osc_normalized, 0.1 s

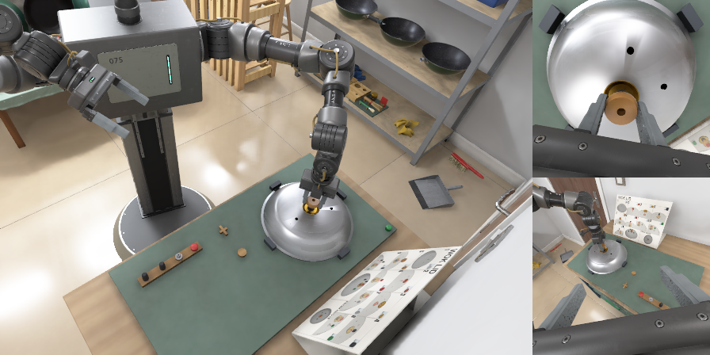R 400 -66 1321, 46 69 -56, 85 -53 4, 110. L 551 407 957, 0 0 -100, 68 74 0, 43. Base. Camera 1082 -99 1904, -55 33 -77, 40 91 10

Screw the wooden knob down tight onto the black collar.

[0.000, 0.000, 0.000, 0.000, 0.000, 0.000, -1.00, 0.000, 0.000, 0.000, 0.000, 0.000, -0.319, 0.40, 0.000, 0.000, 0.000]
